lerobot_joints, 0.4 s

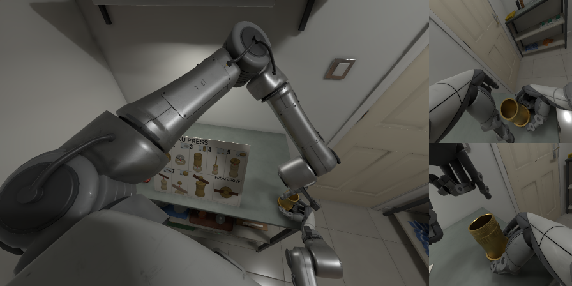R joints -13 15 -29 113 -2 -30 79, 504 -108 16, 36 77 -53, 90 -43 -1, 37, tips 13 14 134, 16 87 135, 7 48 68, -11 46 60. L joints 105 19 -110 104 -132 49 -77, 507 -103 130, 0 1 -100, -87 49 0, 73, tips 9 10 133, 16 -112 134, 7 -47 81, -11 -43 71. Torso joints 849. Base. Head 32 47. Camera 122 41 687, 58 36 -73, 53 -85 0
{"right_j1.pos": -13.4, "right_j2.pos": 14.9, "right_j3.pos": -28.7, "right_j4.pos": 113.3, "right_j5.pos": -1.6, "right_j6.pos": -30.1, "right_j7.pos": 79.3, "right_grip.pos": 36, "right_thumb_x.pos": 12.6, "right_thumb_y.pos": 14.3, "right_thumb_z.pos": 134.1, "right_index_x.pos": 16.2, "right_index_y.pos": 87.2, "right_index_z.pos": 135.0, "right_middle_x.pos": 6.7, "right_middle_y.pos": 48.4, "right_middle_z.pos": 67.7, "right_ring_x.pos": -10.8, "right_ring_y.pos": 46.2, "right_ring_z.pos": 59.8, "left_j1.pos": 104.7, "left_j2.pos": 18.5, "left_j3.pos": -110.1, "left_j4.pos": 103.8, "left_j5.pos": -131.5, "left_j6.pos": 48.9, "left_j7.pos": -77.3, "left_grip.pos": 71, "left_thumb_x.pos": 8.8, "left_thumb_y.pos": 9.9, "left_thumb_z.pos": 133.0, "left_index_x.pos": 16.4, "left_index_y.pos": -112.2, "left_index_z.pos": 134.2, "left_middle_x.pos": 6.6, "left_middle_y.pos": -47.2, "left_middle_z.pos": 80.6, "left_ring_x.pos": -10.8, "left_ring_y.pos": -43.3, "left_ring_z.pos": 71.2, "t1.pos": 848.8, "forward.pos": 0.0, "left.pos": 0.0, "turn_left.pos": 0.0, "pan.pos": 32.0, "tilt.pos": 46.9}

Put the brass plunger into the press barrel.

{"right_j1.pos": -13.6, "right_j2.pos": 14.7, "right_j3.pos": -28.7, "right_j4.pos": 112.8, "right_j5.pos": -2.1, "right_j6.pos": -29.4, "right_j7.pos": 78.9, "right_grip.pos": 22, "right_thumb_x.pos": 8.6, "right_thumb_y.pos": 41.3, "right_thumb_z.pos": 129.1, "right_index_x.pos": 19.9, "right_index_y.pos": 59.1, "right_index_z.pos": 129.2, "right_middle_x.pos": 6.7, "right_middle_y.pos": 48.2, "right_middle_z.pos": 67.9, "right_ring_x.pos": -10.8, "right_ring_y.pos": 46.1, "right_ring_z.pos": 60.2, "left_j1.pos": 106.4, "left_j2.pos": 20.7, "left_j3.pos": -109.6, "left_j4.pos": 105.1, "left_j5.pos": -129.7, "left_j6.pos": 47.8, "left_j7.pos": -78.3, "left_grip.pos": 58, "left_thumb_x.pos": 10.8, "left_thumb_y.pos": 0.9, "left_thumb_z.pos": 134.0, "left_index_x.pos": 16.4, "left_index_y.pos": -101.2, "left_index_z.pos": 135.3, "left_middle_x.pos": 6.6, "left_middle_y.pos": -46.9, "left_middle_z.pos": 80.4, "left_ring_x.pos": -10.9, "left_ring_y.pos": -43.3, "left_ring_z.pos": 71.5, "t1.pos": 848.6, "forward.pos": 0.1, "left.pos": 0.3, "turn_left.pos": 0.0, "pan.pos": 32.0, "tilt.pos": 46.9}
